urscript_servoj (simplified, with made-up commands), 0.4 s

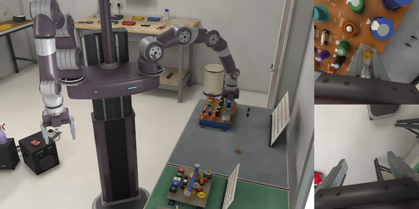R joints 16 15 32 121 0 12 -16, 320 -260 245, 0 0 -100, 0 100 0, 94. L joints 96 69 20 61 0 30 -118, 7 660 72, 0 0 -100, 36 93 0, 23. Torso joints 917. Base. Camera 1402 -136 938, -85 22 -47, 26 97 -1
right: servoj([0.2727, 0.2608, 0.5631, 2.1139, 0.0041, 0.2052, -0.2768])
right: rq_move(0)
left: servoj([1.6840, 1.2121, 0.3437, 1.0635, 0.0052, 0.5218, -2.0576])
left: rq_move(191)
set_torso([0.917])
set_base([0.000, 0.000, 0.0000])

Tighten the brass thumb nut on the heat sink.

right: servoj([0.2721, 0.2605, 0.5631, 2.1142, 0.0034, 0.2052, -0.2756])
left: servoj([1.6844, 1.2115, 0.3437, 1.0641, 0.0045, 0.5230, -2.0658])
left: rq_move(145)
